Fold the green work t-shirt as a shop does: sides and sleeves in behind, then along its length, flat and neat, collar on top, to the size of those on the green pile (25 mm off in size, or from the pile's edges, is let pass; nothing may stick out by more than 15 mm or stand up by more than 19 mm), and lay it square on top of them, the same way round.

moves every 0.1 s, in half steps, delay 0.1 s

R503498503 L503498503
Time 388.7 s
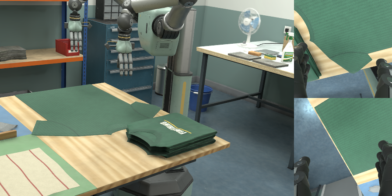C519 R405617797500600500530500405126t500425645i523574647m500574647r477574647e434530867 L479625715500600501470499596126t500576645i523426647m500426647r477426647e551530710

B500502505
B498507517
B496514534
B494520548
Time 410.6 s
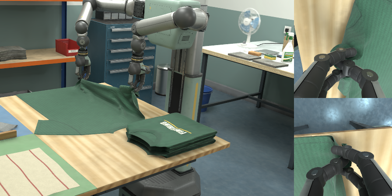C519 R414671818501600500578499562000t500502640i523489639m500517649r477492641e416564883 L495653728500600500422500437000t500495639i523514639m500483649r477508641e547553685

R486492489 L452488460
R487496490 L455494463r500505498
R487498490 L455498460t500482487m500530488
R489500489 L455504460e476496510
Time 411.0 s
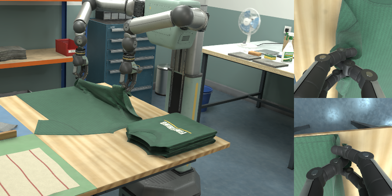C519 R411670815501600500578499562000t500502640i523489639m500517649r477491641e415564880 L484651719500600500422500438000t500494640i523515639m500482650r477509641e545552686

R487500490 L456508462m500531487r500505497
R489502491 L458512463t500481486r500505497
R489504491 L459518464
R490506490 L462524467
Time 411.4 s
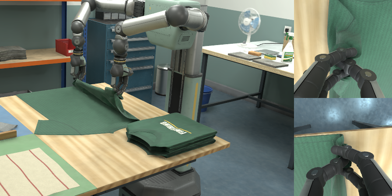C519 R408671813501600500578499562000t500502640i523489639m500517649r477491641e414564878 L474654711500600500422500438000t500495641i523515639m500482650r477509641e539552688

R492508491 L466526469
R493510493 L469530472
R493510493 L470532473
R493510496 L473536476
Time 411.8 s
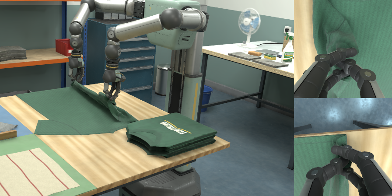C519 R405673811501600500578499562000t500502640i523489639m500517649r477491641e414565875 L466660704500600500422500438000t500495641i523515639m500482650r477509641e533556691

R494512497 L479538479
R494514497500500503500 L485540484
R497512497 L489538489
R501512499 L493536490
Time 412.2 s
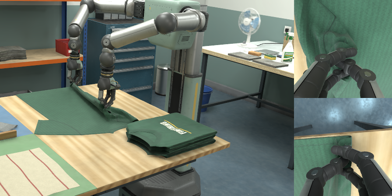C519 R403676810500600500578500563000t500502640i523489639m500517649r477491641e414567873 L461669700500600500422500438000t500494641i523515639m500482650r477509641e527562693

R500510500e497502486 L496532493
R500508500 L499528496
R501506499 L501522499
L503514500
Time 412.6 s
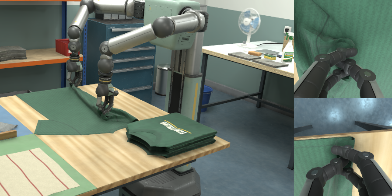C519 R403679809500600500578500563000t500502640i523489639m500517649r477491641e413567871 L459676699500600500422500438000t500495641i523515639m500482650r477509641e525567695

R503502503 L501508499
hold
R501500501
hold
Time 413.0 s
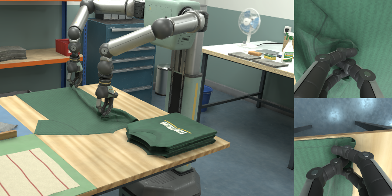C519 R403680809500600500578500563000t500502640i523489639m500517649r477491641e413568871 L459678699500600500422500438000t500494641i523515639m500482650r477509641e524568695

hold
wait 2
L506494503
R504494501 L508488506
R506490503 L513478510r500505497
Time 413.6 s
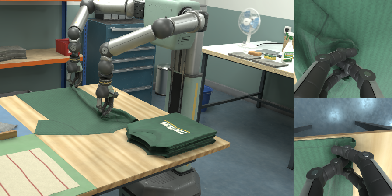C519 R403679809500600500578500563000t500502640i523489639m500517649r477491641e413568871 L459677700500600500422500438000t500495641i523515639m500482650r477509641e524568695

R506488503 L518468516
R508488503 L523462520
R510486504500502500500 L525460523
R511486506 L528460523
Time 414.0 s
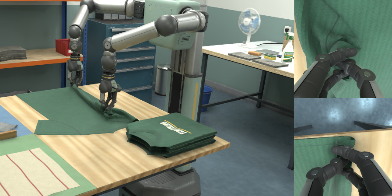C519 R404677810500600500578500562000t500502640i523489639m500517649r477491641e413567872 L463670703500600500422500438000t500494641i523515639m500482651r477509641e528564693

R514488506 L530462527501500499500
R516488507 L531462528
R514488509 L531468528
R513490510 L534472528
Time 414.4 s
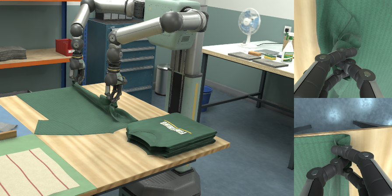C519 R407675811500600500578500562000t500502640i523489639m500517649r477490640e414566874 L469663709500600500422500438000t500494641i523515639m500482651r477510641e533559690

R516490510 L534472528
R520490511 L535474530
R521492513 L537476531
R521492516t500519487 L539478534
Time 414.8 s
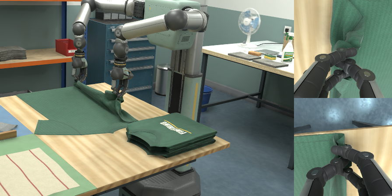C519 R410673813500600500578500562000t500503640i523489639m500517649r477490640e414565877 L477657715500600500422500438000t500494641i523515639m500482651r477511640e538556688

R523494517 L539480534e510478499
R523496517 L539486531e507470501
R523498517m500472488 L541492533e508482500
R521500516 L541500533e513496496
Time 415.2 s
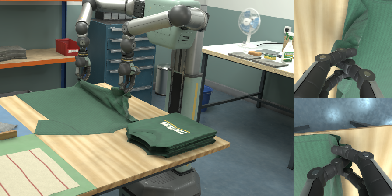C519 R415672817500600500578500562000t500503640i523489639m500518649r477490640e415565881 L485654722500600500422500438000t500494640i523515639m500481651r477512640e542552687

R520502514 L541504533m500532486r500502499
R518504513 L537508528
R517506511 L531508523
R511504509 L523508517
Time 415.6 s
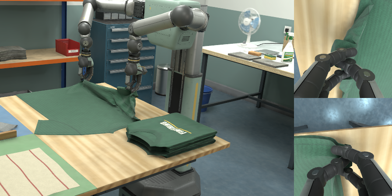C519 R419673820500600500578500562000t500503640i523489639m500518649r477490640e416566884 L493655729500600500422500438000t500494640i523515639m500482651r477513639e544552686

R506502506 L516506510
L508502506
R504498501
hold
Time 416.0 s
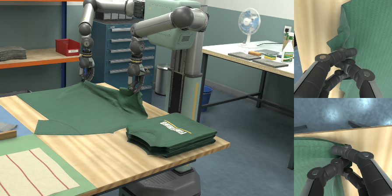C519 R420674821500600500578500562000t500503640i523489639m500518649r477490640e416566885 L495656731500600500422500438000t500493640i523515639m500481651r477513639e545553686

L503498500
Lm500533486
hold
hold
hold
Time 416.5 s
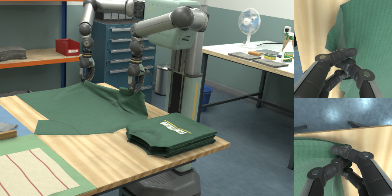C519 R420674821500600500578500562000t500503640i523489639m500518649r477490640e416566885 L496656731500600500422500438000t500494640i523515639m500481651r477513639e545553686

hold
hold
hold
hold
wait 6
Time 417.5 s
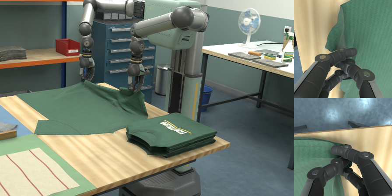C519 R420674821500600500578500562000t500503640i523489639m500518649r477490640e416566885 L496656731500600500422500438000t500494640i523515639m500481651r477513639e545553686

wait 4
R500500500 L500500500
R499500499 L497502497
R497500497 L492504491
R496500496 L487506487
R496502496499500499500 L483508486
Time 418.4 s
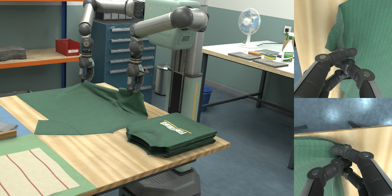C519 R419674820500600500578500562000t500503640i523489639m500518649r477490640e416566884 L494657730500600500422500438000t500493640i523515639m500481651r477513639e544553686

R494504494m500471488 L480510483
R493504493 L479510482
R493504493 L477512480
R493502493 L477512480
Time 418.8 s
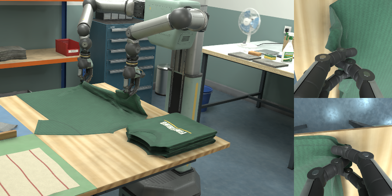C519 R417675819501600500578500562000t500504640i523489639m500518650r477490640e416567883 L490659726501600500422501438000t500494640i523515639m500481651r477513639e543555686

R493502493 L477514480499500501500
R492504494 L476516482
R493504496 L476516479e482504507
R494502494 L476516479
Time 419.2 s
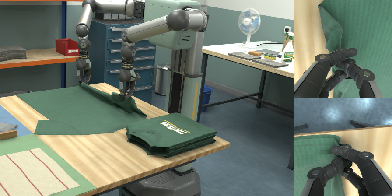C519 R415676817501600500578500562000t500504640i523489639m500518650r477490640e415567881 L484662722500600500422500438000t500493641i523515639m500481651r477513639e540557687

R493502493 L476518479
R492504494 L477520480
R492502494i500499500 L477518480
R493502493 L477518480
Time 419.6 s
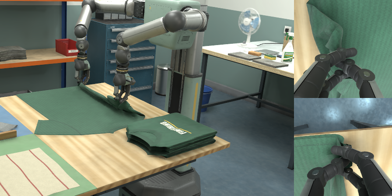C519 R413678816501600500578500562000t500504640i523489639m500518650r477490640e415568879 L478667717500600500422500438000t500493640i523515639m500481651r477513639e536559689

R494502494 L477518480
R494504494 L480518480
R494504494 L482518482
R494502494 L482518482
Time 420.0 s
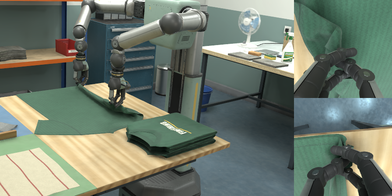C519 R411679815501600500578500562000t500504640i523488639m500518650r477490640e414568878 L472671713500600500422500438000t500494641i523515639m500481651r477513639e533561690

R494502494 L482516484
R496502496 L484514487
R497502497 L489512489
R499500499 L492508491
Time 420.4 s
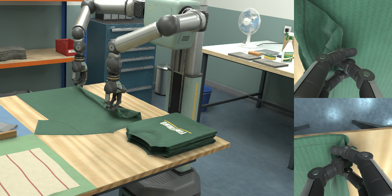C519 R410680813501600500578500562000t500504640i523488639m500518650r477489640e414569876 L468675709500600500422500438000t500493640i523515639m500481651r477514639e530564692

R500498497 L496504496
R501498499
hold
hold
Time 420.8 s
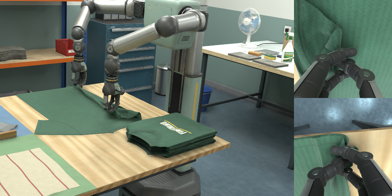C519 R409680813501600500578500562000t500504640i523488639m500518650r477489640e414569876 L466676708500600500422500438000t500493640i523515639m500481651r477514639e528565693

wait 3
Rt500518487
R500498500 L501500499
R499498499 L496500496
R497498494r500496499 L492500491
R494498494 L489500489
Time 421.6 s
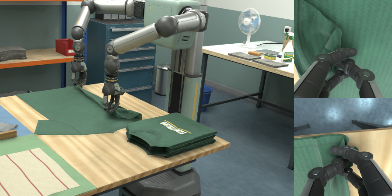C519 R409680813501600500578500562000t500504640i523488639m500518650r477489640e414569876 L466677707500600500422500438000t500493640i523515639m500481651r477514639e528565693

R494498494 L487502484
R494498494501498501500m500470488r500496498 L487502484
R494498494e496494479 L486502486
R493498493 L486502486
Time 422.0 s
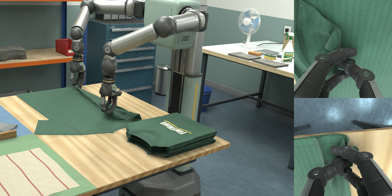C519 R407680811500600500578500563000t500504640i523488639m500518650r477489641e414569874 L463677704500600500422500438000t500494640i523515639m500481651r477514639e526566694

R494496494i500499500 L489502486
R496496496t500518487m500469487 L490500490
R497498497 L493500493
hold
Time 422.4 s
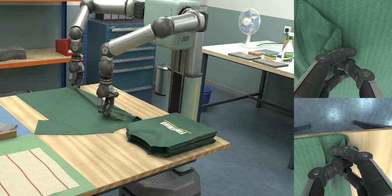C519 R406680810500600500578500563000t500505640i523487639m500519650r477488641e413568872 L460678702500600500422500438000t500493640i523515639m500481651r477514639e524567696

Ri500499499
Rt500519486m500468487 L503498500501500501500
hold
Ri500499500
